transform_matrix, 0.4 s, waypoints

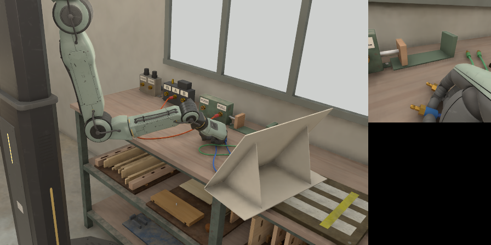R 582 -222 -2, 36 38 -85, 73 -68 0, 0, tips 22 41 127, 25 68 130, 8 53 78, -14 50 71. Base. Camera -524 -1090 694, 66 63 -40, 70 -71 5
matrix: 0.584 0.729 0.357 0.582 0.620 -0.684 0.383 -0.222 0.524 -0.003 -0.852 -0.002; gripper: 0.000; thumb: 0.022 0.041 0.127; index: 0.025 0.068 0.130; middle: 0.008 0.053 0.078; ring: -0.014 0.050 0.071
base: 0.000 0.000 0.000

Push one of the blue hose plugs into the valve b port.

matrix: 0.590 0.724 0.357 0.585 0.608 -0.689 0.394 -0.217 0.532 -0.015 -0.847 0.066; thumb: 0.024 0.056 0.121; index: 0.028 0.053 0.122; middle: 0.008 0.054 0.075; ring: -0.014 0.051 0.067
